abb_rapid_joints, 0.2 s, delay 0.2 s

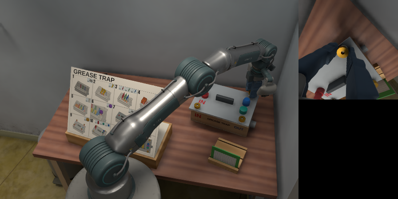R joints 65 64 43 0 73 -153, 348 -686 144, 0 0 -100, -100 4 0, 27. Torso joints 248. Base. Camera -573 -78 1197, 69 -10 -72, -20 -98 -6
MoveAbsJ [65.2,63.9,43.2,0.2,72.7,-152.8], vmax, fine, tool0;
g_MoveTo 27.2;
Set_torso [248.5];
Set_base [0.0,0.0,0.0];

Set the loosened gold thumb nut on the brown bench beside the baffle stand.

MoveAbsJ [65.2,61.9,44.5,0.3,73.0,-145.2], vmax, fine, tool0;
g_MoveTo 23.3;
